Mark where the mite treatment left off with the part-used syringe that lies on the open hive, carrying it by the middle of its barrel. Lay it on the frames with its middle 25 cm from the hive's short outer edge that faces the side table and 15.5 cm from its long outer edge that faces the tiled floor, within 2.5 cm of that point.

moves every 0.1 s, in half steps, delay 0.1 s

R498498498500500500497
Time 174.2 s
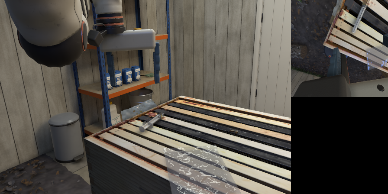C518 R480540402500600500600500503096e469504339

R505506507502506498500
R516516520506518497490
R529532533511530495500
R541552548515542493493
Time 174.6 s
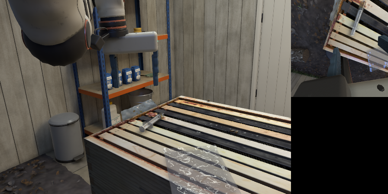C518 R483543405501600503600499494086e470504339

R543562551519550494500
R536562544521552494497
R525552531519544496500
R516536518514532497500
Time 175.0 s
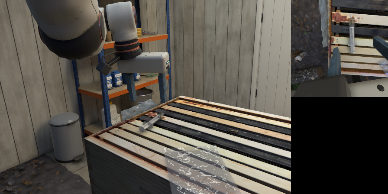C518 R491556415508599513591498459076e475503342

R509520509510520499500
hold
R498500498502502498500
hold
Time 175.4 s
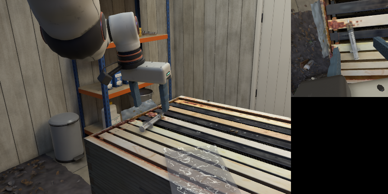C518 R493560417510598518585500448076e476503342

R496500498500500500479
R504502496
R517508492500500500460
R525520491500498500460
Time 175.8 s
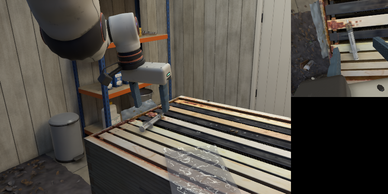C518 R494561417511598518585500447068e476503341

R529530493500498500478
R523532494
R512530499500498498500
R506524501
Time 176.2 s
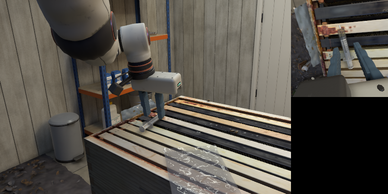C518 R500568416510598517586500448034e479503341

R502518500500500500478
R502510498
R502502496
R503500494
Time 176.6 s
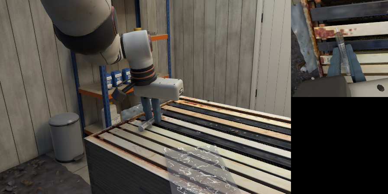C518 R501571416510598518586500449017e480501343

hold
R498500498500500498493
R498500498500500498504
hold
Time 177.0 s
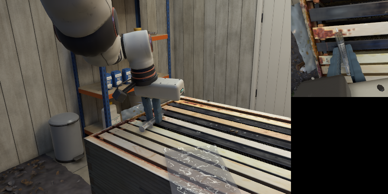C518 R501571416511598518586500449017e480502342

R502492496
R509476495500498500500
R531464489
R556462480500496500500
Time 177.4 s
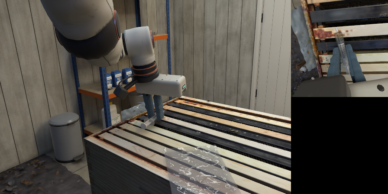C518 R503568415511598518586500449017e481503341

R577468472500494500500
R588478469
R590490469500496500500
R585498471500496500500
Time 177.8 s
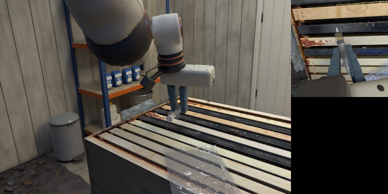C518 R521562410510598518588500452017e492505336

R575504473500496500500
R567510477500496498500
R556514480502496498500
R548518483500496498500
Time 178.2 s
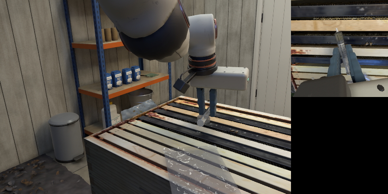C518 R537564404509598519590500455017e503503333

R536522486500496498500
R525522491
R515520493
R504516496500500500500
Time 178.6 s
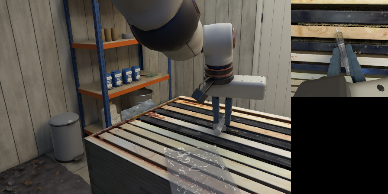C518 R545569402509598519591500458017e506500334

R498510498
hold
hold
R498500498500500500510
R498500498500500500505
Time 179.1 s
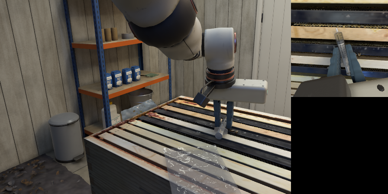C518 R545571402509598519591500458017e506499336

hold
R498500498
hold
R496492498
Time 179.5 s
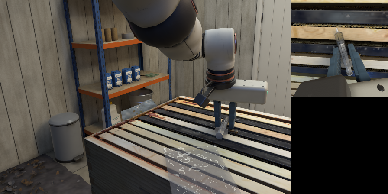C518 R545571402508598519591500458022e506499336

R494486499500500500512
R494468499
R494444499500500500540
R490422495500500500536
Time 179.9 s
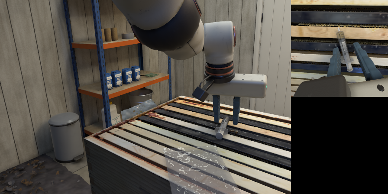C518 R545566402509598519591500458039e506500334

R487408491500500500540
R483414486500498500527
R485432486
R491456491
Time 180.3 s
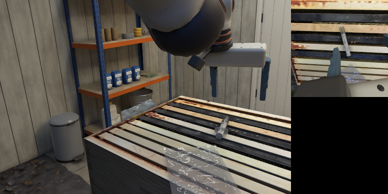C518 R542548400510598519591499458096e512501327

hold
R496496500
hold
hold
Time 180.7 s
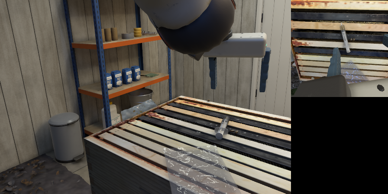C518 R542544400509598519591500458096e514500325

R498498498
hold
R498498498
hold
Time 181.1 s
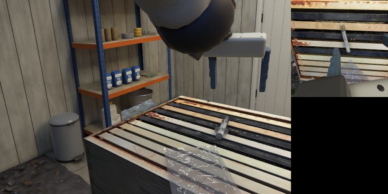C518 R542544400509598519591500458096e514500325

R498498498
hold
hold
hold
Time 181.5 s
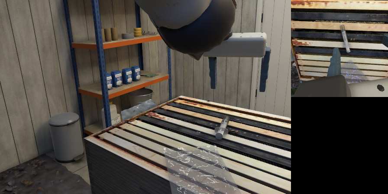C518 R542544399509598519591500458096e514500325

done
